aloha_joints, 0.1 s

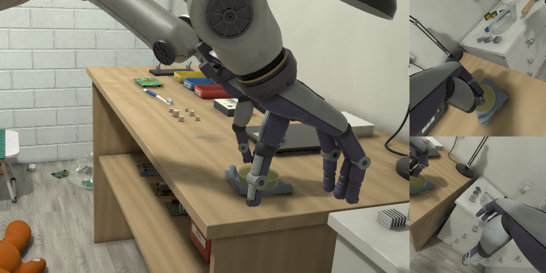R joints 17 31 87 -7 21 -22, 590 -451 122, 0 0 -100, 100 6 0, 98, tips 16 -6 137, 28 108 138, 6 108 138, -17 109 134. L joints -34 74 58 -44 30 44, 666 -166 57, -3 -3 -100, -94 35 2, 6, tips 17 -38 137, 23 -59 138, 6 -63 138, -12 -56 134. Camera 291 -954 368, 31 90 -31, 95 -31 6
[-0.593, 1.283, 1.007, -0.770, 0.526, 0.760, 0.06, 0.017, -0.038, 0.137, 0.023, -0.059, 0.138, 0.006, -0.063, 0.138, -0.012, -0.056, 0.134, 0.303, 0.549, 1.522, -0.126, 0.369, -0.382, 0.93, 0.016, -0.006, 0.137, 0.028, 0.108, 0.138, 0.006, 0.108, 0.138, -0.017, 0.109, 0.134]

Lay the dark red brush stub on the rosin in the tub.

[-0.582, 1.314, 0.985, -0.777, 0.515, 0.760, 0.00, 0.016, -0.045, 0.135, 0.023, -0.056, 0.138, 0.005, -0.059, 0.136, -0.012, -0.056, 0.134, 0.303, 0.549, 1.522, -0.126, 0.369, -0.382, 0.93, 0.016, -0.006, 0.137, 0.027, 0.108, 0.138, 0.005, 0.109, 0.138, -0.017, 0.109, 0.134]
